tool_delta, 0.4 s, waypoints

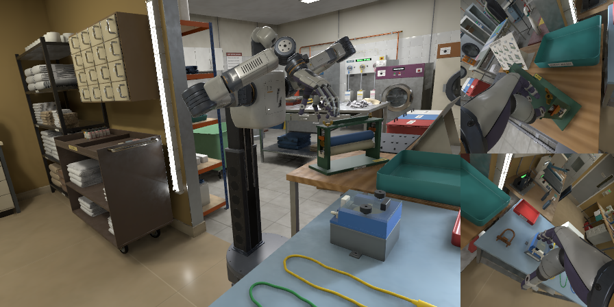R 270 120 886, 0 100 0, 74 0 -67, 96, tips 15 -12 123, 21 106 124, 4 106 125, -13 107 122, -28 104 102. L 395 185 1218, 0 100 0, -100 0 4, 10, tips 15 -29 124, 15 -65 125, 7 -43 74, -10 -40 66, -22 -39 59. Base. Camera 444, -2 26 97, 100 8 0

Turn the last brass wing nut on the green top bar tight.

R501501501t500500500 L500500506500500501506t500507500i500494500m500500500r500500500l500500499 B500499500
